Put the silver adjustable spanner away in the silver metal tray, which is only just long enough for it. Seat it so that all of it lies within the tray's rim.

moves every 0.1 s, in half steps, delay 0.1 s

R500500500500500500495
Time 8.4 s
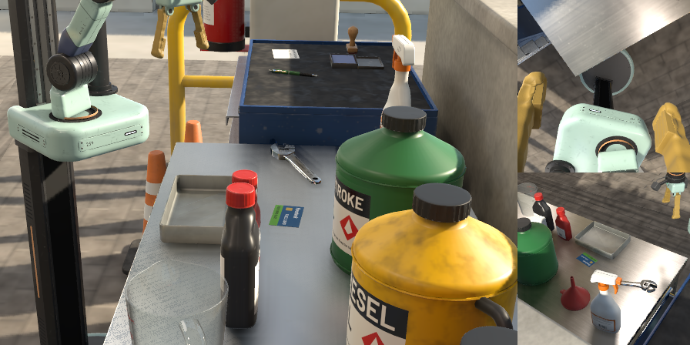C523 R462593633500600500428500431100e423562650

R511506499
R528516498499500498486
R549528496493502494500
R567538493486502490482
R580544493482504484500
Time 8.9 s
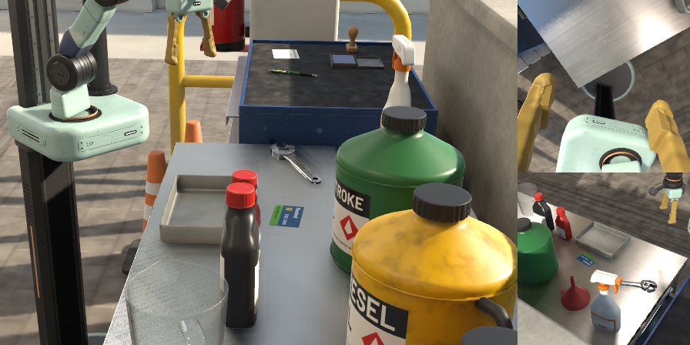C523 R471598632503600495427499431075e427564650

R590548492479504481488
R597552492477504478500
R599556490477504478489
R597558490478504477500
R595560489476504476494
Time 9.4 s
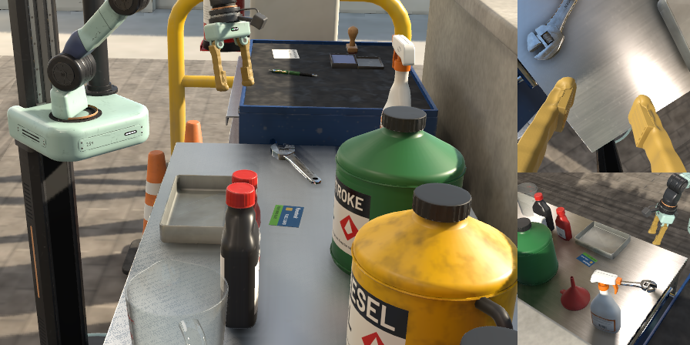C523 R495613630519595476424499435052e436570654

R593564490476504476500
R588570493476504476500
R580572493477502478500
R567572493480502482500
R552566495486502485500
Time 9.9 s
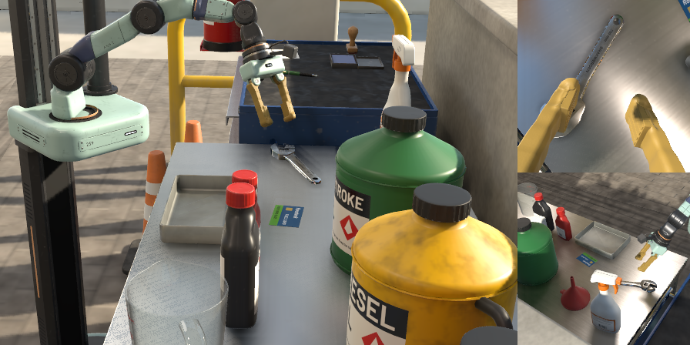C523 R516631628533584457422499438046e446581657

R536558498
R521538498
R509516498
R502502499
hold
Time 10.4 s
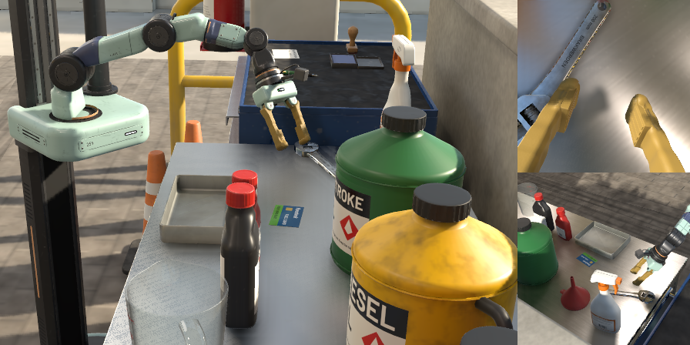C523 R521640627536581454422500438046e449588658

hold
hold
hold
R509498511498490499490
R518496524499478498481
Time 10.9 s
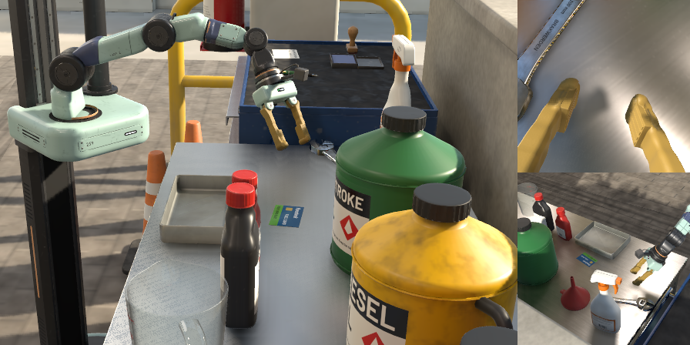C523 R522640628538581455423500436046e449588658

R522496530501470498500
R521496527501468498473
R522498525501466498500
R519498527499464498474
R519496527498464499500
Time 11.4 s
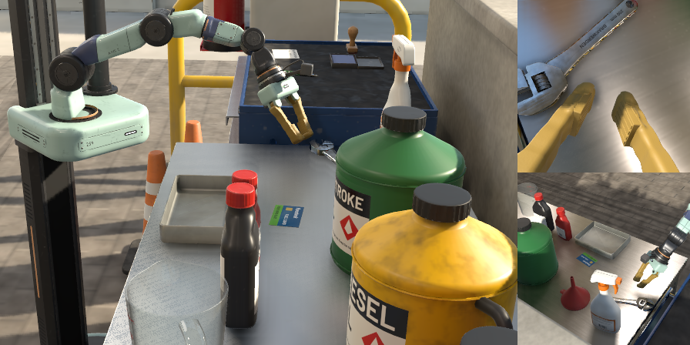C523 R528639636550580467445500417010e448585658

R519496527500466500490
R521496527501466498500
R519496527501464498500
R519496527499464498500
R519496527499466498500
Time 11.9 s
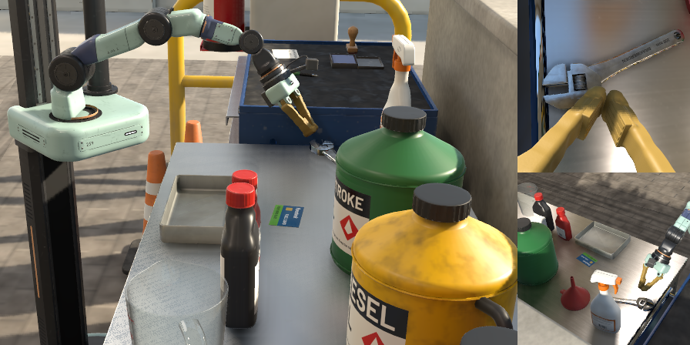C523 R533638643559579484474500403000e448585657

R520498529501470498500
R522498530500476500500
R515498519500486500500
hold
hold
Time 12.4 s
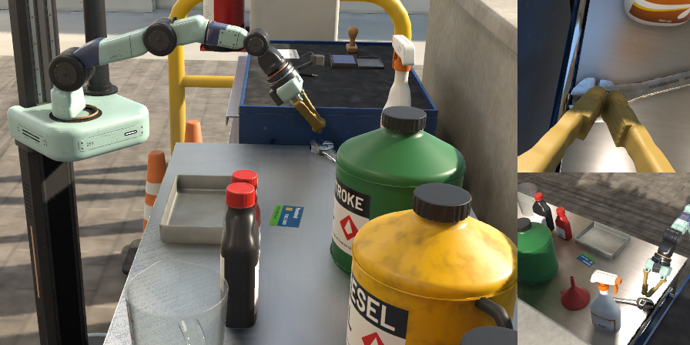C523 R537637648561579494491500400000e450590656

hold
R500500500
R500504500
R499520502
R498536499
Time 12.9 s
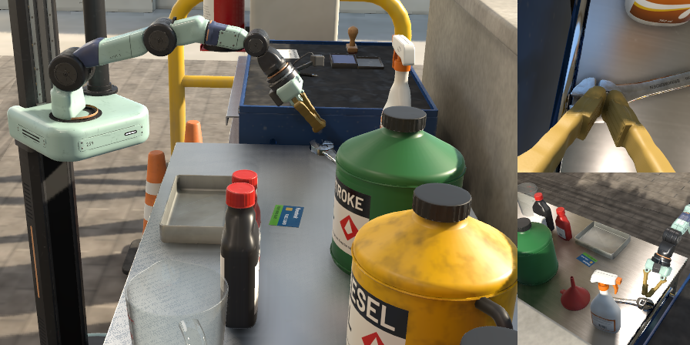C523 R537639648561579494491500400000e450590656

R498542499
R496536499
R487522496
R474508490501504502500
R459506483502510507500
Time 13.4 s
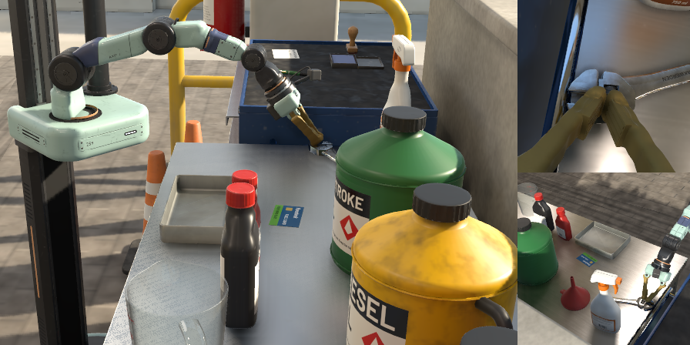C523 R534646648561579494490500401000e449587656

R449506481502516509500
R446506479501518511500
R444506479503518511500
R444506479503520511500
R444506477503520511500
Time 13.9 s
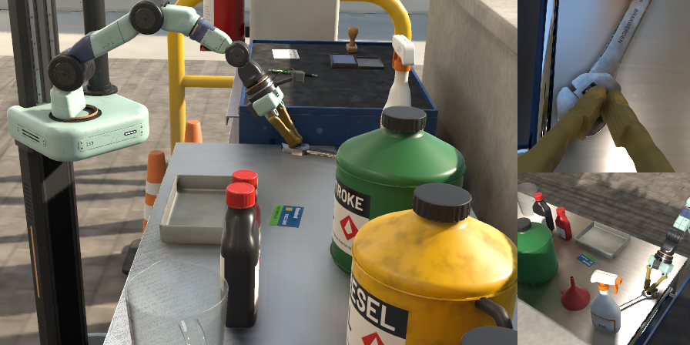C523 R521646643554583487475501403000e443577656

R444506479503520511500
R444506479503518511500
R449506481502514509500
R457504483500510506520
R474486488499508504500
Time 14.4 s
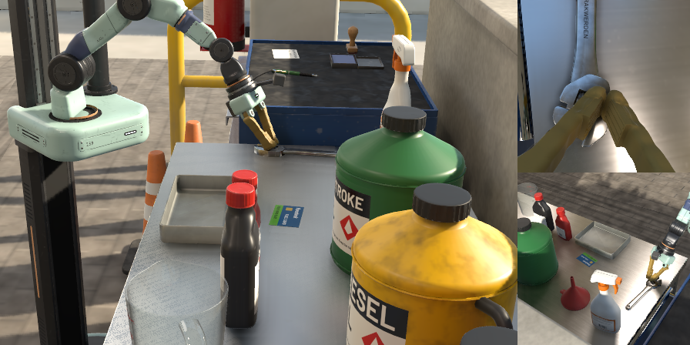C523 R508646638547586481463500407000e437570655

R496470493500510500540
R527468487497518495500
R550476480496526493500
R558490476494526492500
R553496478496520493500
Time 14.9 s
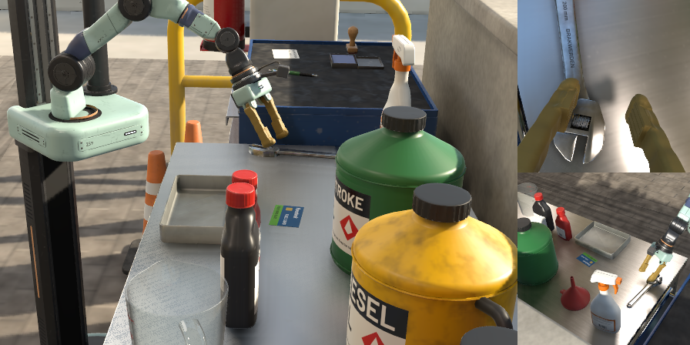C523 R515640634546584472448500415046e440574656

R531498486497512495500
hold
hold
R500500500
hold
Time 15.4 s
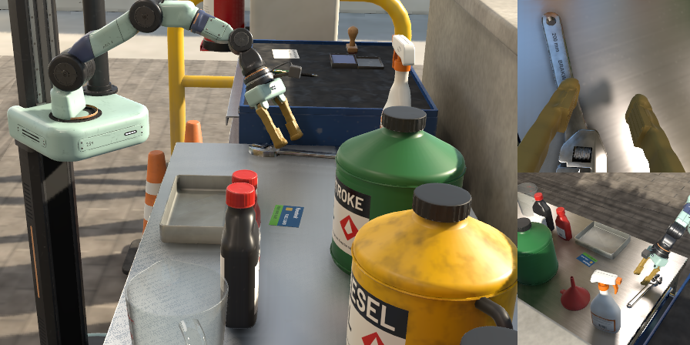C523 R519640632546583468443500418046e443578656

hold
R504502507500486500500
R507502517499472502500
R509502519501466502500
R509504519501464502500
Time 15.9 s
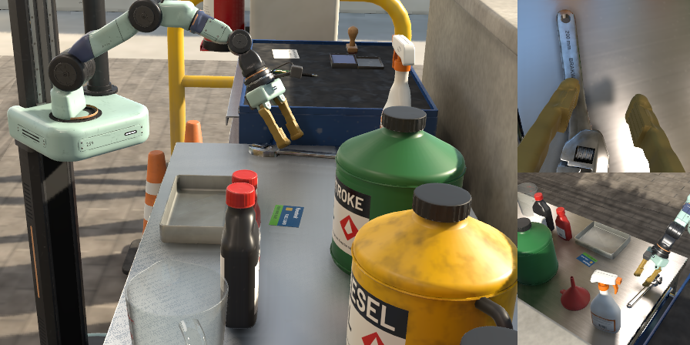C523 R521640635549584476457500410046e443577655

R507506519501464502500
R507510519501464502500
R507520517501470502500
R506530514502476501500
R503534509500486500500
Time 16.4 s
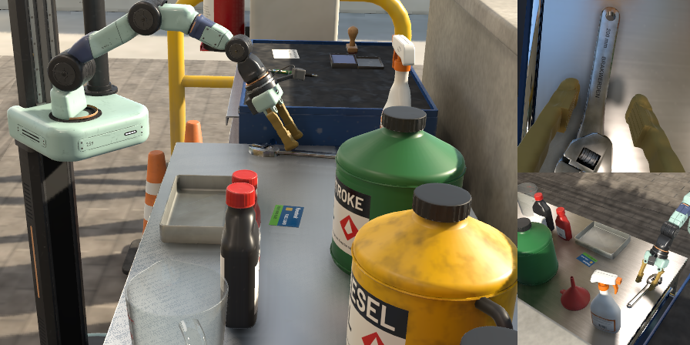C523 R523645640552585491484500401046e444579653

R501532504
R499520502
hold
hold
R498506499501500502490
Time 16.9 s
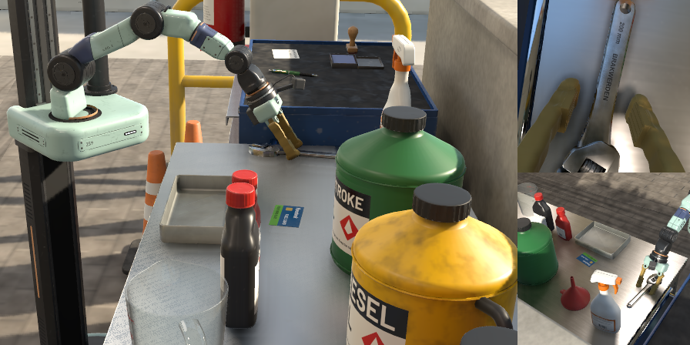C523 R523649640553584492486500401046e445581653

R498506499499500502490
R498506499499500502490
hold
hold
R499506498499500502460
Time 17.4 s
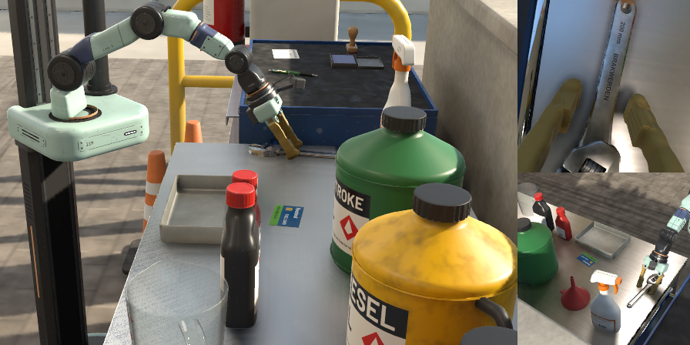C523 R523649640553585493486500401037e445581653

R500504500499500502490
R500504500500500500490
R500504500500500500464
hold
hold
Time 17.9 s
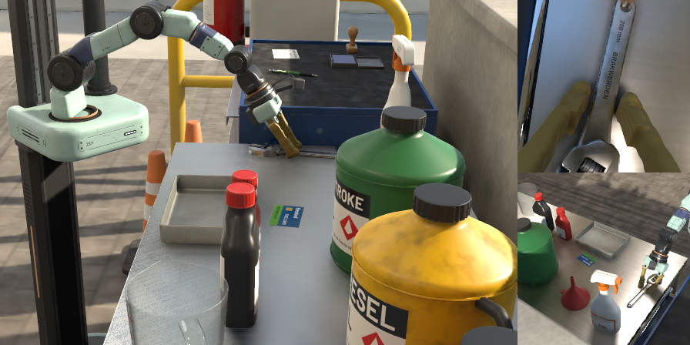C523 R523649640553585493486500401027e445581653

hold
hold
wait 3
R501482498
R501458498500502500500
R499430496500504500500
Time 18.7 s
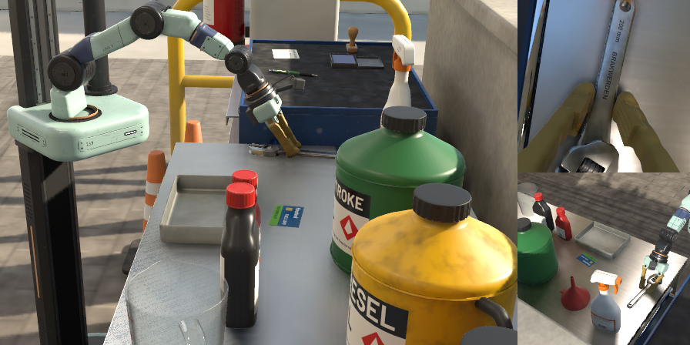C523 R523647640553585493486500401020e444579653

R493416489500506500500
R480422469501518498500
R470442447503530497500
R464468433503538497500
R461488428503540497500
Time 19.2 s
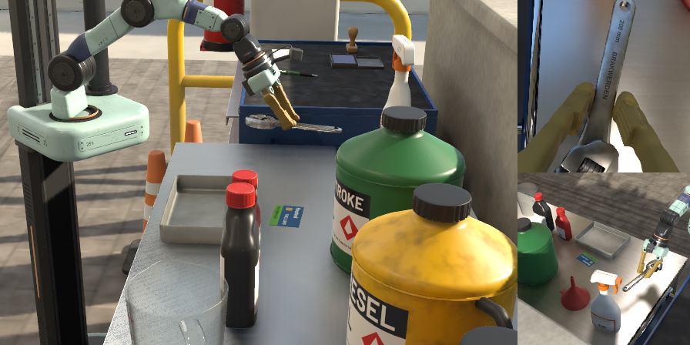C523 R519630633552584486471502404020e438572652

R459498427501540496500
R459500429501540496500
R459500429501540498500
R457500428502540499500
R457500428503540497500
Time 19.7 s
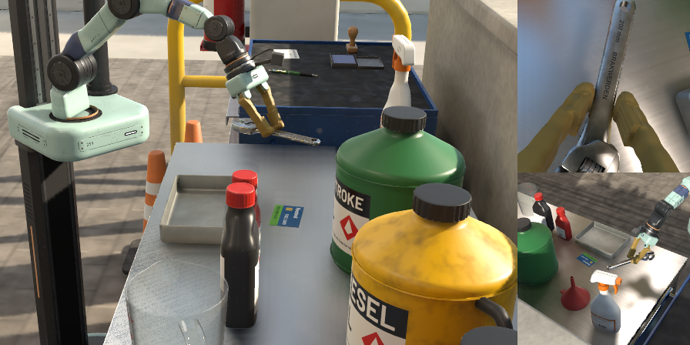C523 R509629616547583471442505418020e434569649

R457500428501540496500
R457500428501540496500
R459500429502540499500
R459500429502540499500
R457500428501540496500
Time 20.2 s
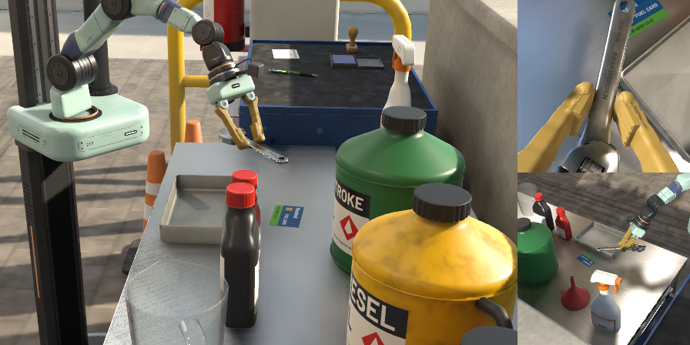C523 R499630597537583459418509444020e432570644

R457500428501542496500
R457500428501542496500
R459500429501540496500
R456500430501538498500
R456504430501538498500
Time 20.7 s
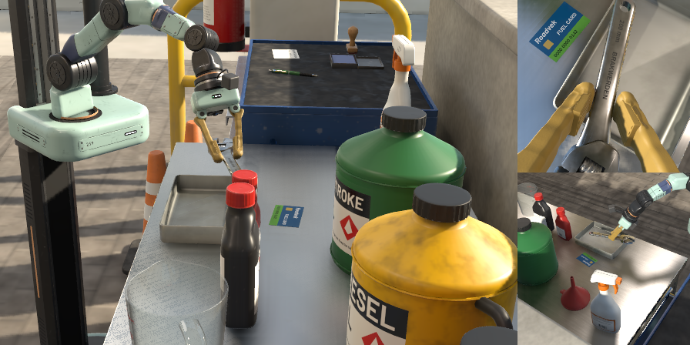C523 R487630577521583449403512480020e433575636

R458510431501534496500
R467522444501524498500
R477532460500512500500
R487524479
R495508494
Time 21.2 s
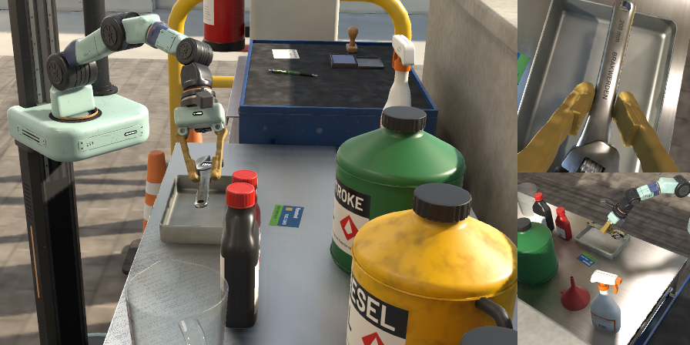C523 R478635563511584447401513501020e434583628

hold
hold
hold
R498508501501500498500
R498518501
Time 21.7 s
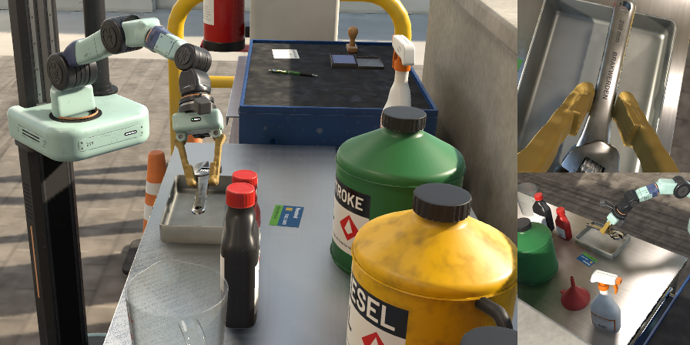C523 R478636563511584446401514501020e434582629

R498526501
R499530502
R499530502
R499528502
R499522502
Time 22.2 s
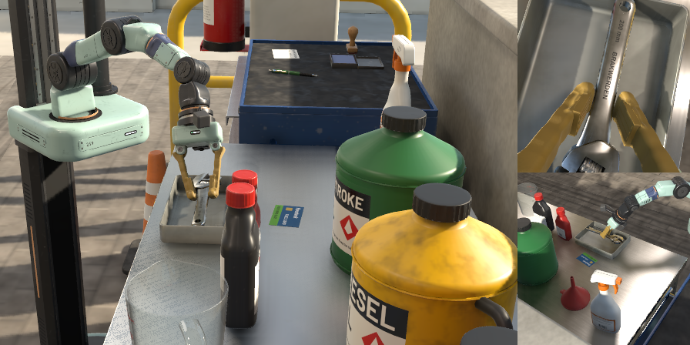C523 R478643563511584446401514501020e435584628

R499516502
R499508502
hold
hold
hold
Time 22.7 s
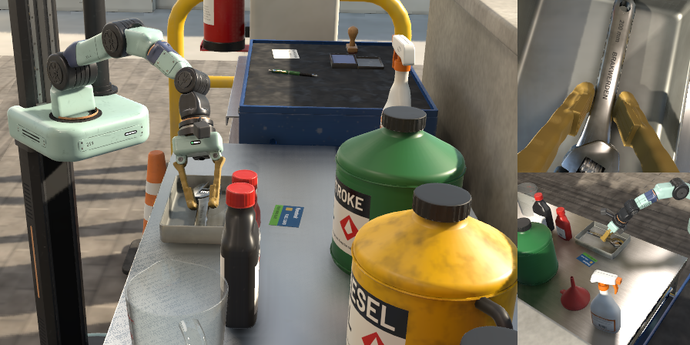C523 R478647563512584447401514501020e435585628

hold
R500500500500502500516
hold
hold
hold
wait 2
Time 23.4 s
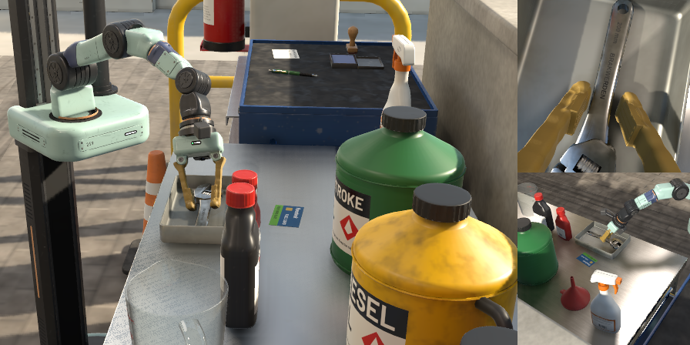C523 R478647563511584446401514502036e435585628

R498496499
R498478499
R500454500500500500527
R499430502
R496414505500500500540
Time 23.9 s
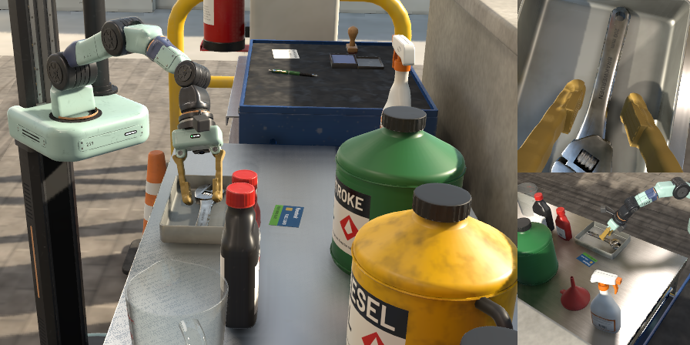C523 R478640563511584446401514502036e434582629

R490406512500500500540
R482404520500500500540
R478416525
R478434525
R487464515
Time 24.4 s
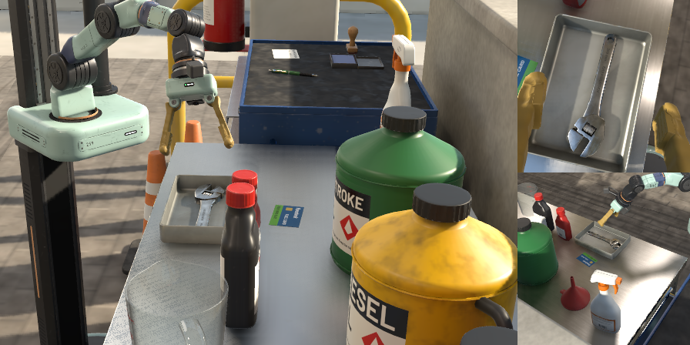C523 R474617567512584446401515502100e430574633

hold
hold
R500502500
hold
hold
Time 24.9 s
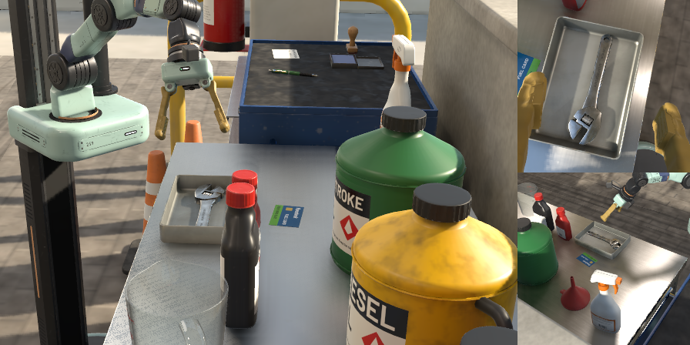C523 R473614569511584446401514502100e429573634

hold
hold
hold
hold
hold
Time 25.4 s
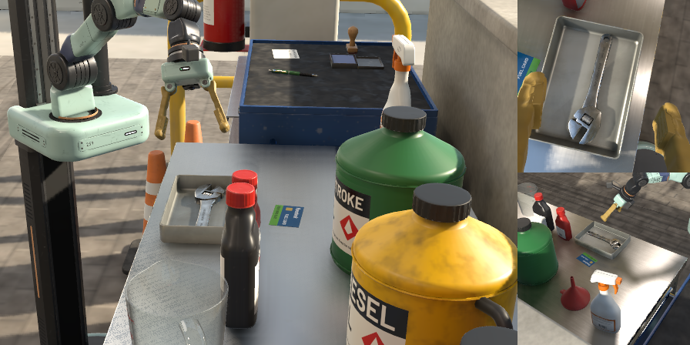C523 R473614569511584446401514502100e429573634

hold
hold
hold
hold
hold
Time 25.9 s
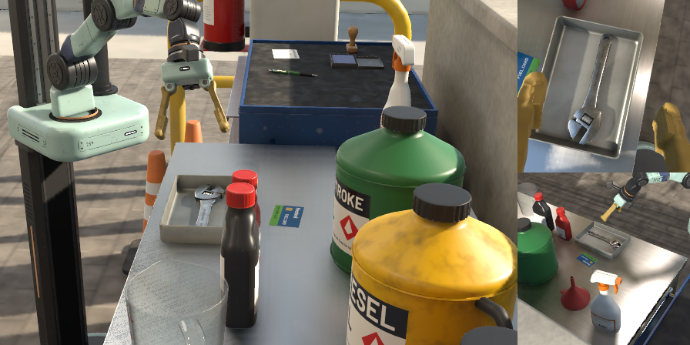C523 R473614569511584446401514502100e429573634

done
